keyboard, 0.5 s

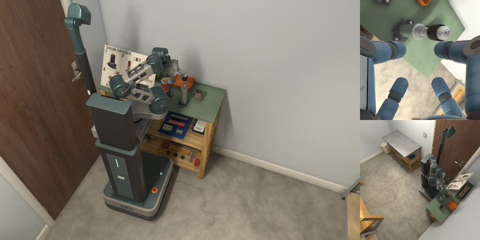R 1 1126 1334, 32 87 38, 92 -18 -36, 58, tips 0 -38 157, 39 0 157, 0 38 157, -39 0 157. Base. Camera 1449, 2 76 65, 100 -3 0

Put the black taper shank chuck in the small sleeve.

esc
